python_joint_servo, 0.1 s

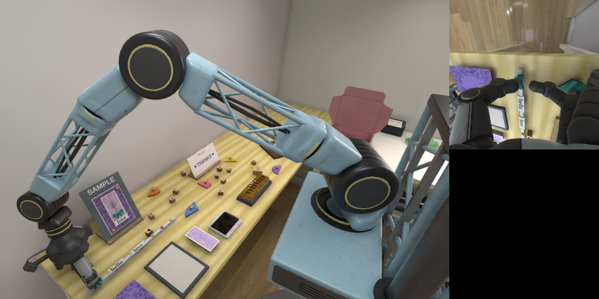R joints -25 57 5 85 6 50 34, 654 370 42, -26 4 -96, 95 -18 -26, 17, tips 0 -21 158, 30 125 157, 0 19 160, -30 122 159. Torso joints 551. Camera 113 572 765, 39 -76 -52, -88 -47 3
arm.servo_j([-0.434, 0.995, 0.091, 1.491, 0.108, 0.876, 0.596])
arm.gripper.move(0.017)
arm.move_thumb(0.000, -0.021, 0.158)
arm.move_index(0.030, 0.125, 0.157)
arm.move_middle(0.000, 0.019, 0.160)
arm.move_ring(-0.030, 0.122, 0.159)
torso.move(0.551)

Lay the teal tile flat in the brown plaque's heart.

arm.servo_j([-0.428, 0.980, 0.097, 1.497, 0.109, 0.885, 0.586])
arm.move_index(0.030, 0.124, 0.157)
arm.move_ring(-0.030, 0.125, 0.154)
